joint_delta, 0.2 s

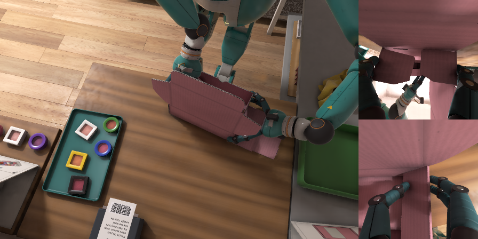R joints 131 17 -122 108 -122 54 45, 472 53 59, 57 6 -82, 4 -100 -4, 38, tips 0 -27 145, 12 29 147, -12 29 147. L joints 31 63 -19 89 -60 75 5, 436 256 39, -2 -83 -55, 100 -2 -1, 126, tips 0 82 140, 12 -84 139, -12 -93 134. Torso joints 443. Base. Camera 822 241 817, -34 -19 -92, -46 89 -1

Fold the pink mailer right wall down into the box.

R495511502509482493509484t500510498i500490498m500489497 L501498497500499496508500t500485506i500515506m500514508 B500500500
